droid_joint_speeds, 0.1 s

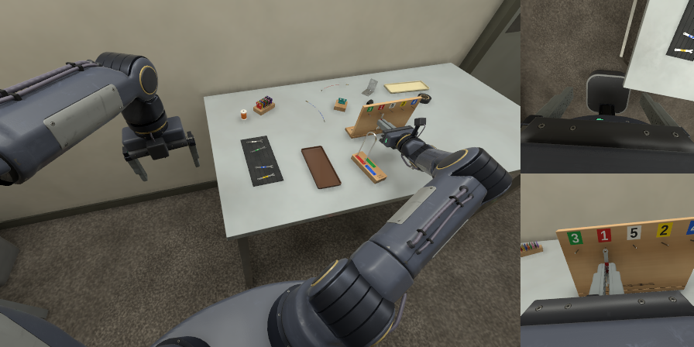R joints 69 54 15 58 89 47 46, 543 -724 100, 98 -12 -15, -12 -99 0, 5. L joints -35 27 -4 82 -15 81 35, 443 45 265, 0 0 -100, 0 -100 0, 110. Torso joints 472. Base. Camera 43 -29 680, 58 -22 -78, -35 -94 0

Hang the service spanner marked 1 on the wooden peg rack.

[-0.05, 0.06, -0.01, -0.12, -0.03, -0.03, 0.07, 1.00, 0.00, 0.00, 0.00, 0.00, 0.00, 0.00, 0.00, 0.00, 0.000, 0.000, 0.000, 0.00]
